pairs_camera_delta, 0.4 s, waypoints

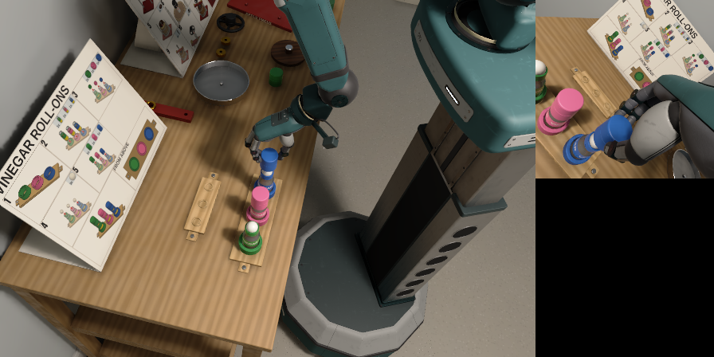R 3 -52 1024, -8 54 84, -100 -4 -6, 31, tips 15 22 124, 24 69 126, 6 68 125. Base. Camera 987, 8 -54 -84

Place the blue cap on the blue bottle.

position x=+0 y=+5 z=+7 rotation rx=-1.0 ry=+0.2 rz=+0.9 grip=-15 thumb thumb_x=+3 thumb_y=+21 thumb_z=-5 index index_x=-2 index_y=-12 index_z=-3 middle middle_x=+0 middle_y=-8 middle_z=-3 | base forward=+0 left=+0 turn_left=+0.0
